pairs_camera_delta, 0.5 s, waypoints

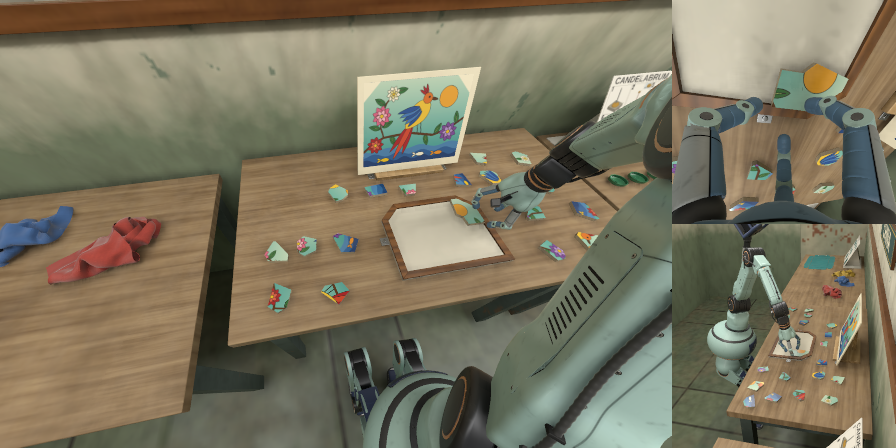R 427 -33 645, -8 40 91, 9 -91 40, 54, tips 0 -36 146, 30 18 146, -30 17 146. Base. Head -10 55. Camera 561, 0 -57 -82

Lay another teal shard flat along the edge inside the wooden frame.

position x=+105 y=+51 z=-39 rotation rx=-5.5 ry=-11.5 rz=-28.3 grip=+2 thumb thumb_x=+0 thumb_y=+0 thumb_z=+0 index index_x=+1 index_y=+1 index_z=+0 middle middle_x=+0 middle_y=+0 middle_z=+0 | base forward=+0 left=+0 turn_left=+0.0 | head pan=+0.1 tilt=+0.0
